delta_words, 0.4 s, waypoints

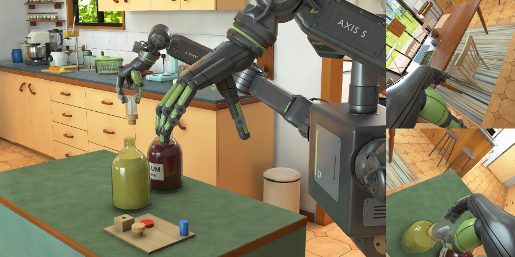R -203 279 1657, 0 100 -3, -89 1 45, 29, tips 12 23 124, 24 67 125, 7 68 125, -10 43 56, -22 41 51. L 14 180 756, 0 100 0, 100 0 10, 96, tips 15 12 123, 21 -106 124, 4 -106 125, -13 -107 122, -28 -104 102. Base. Camera 643, 0 22 98, 100 2 0

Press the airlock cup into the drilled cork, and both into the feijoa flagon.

R left 14 down 22 away 32 tipaway 1 cw 7 close 15t501518496i499491498m500491497r500500500l500500500 L right 0 B500500500
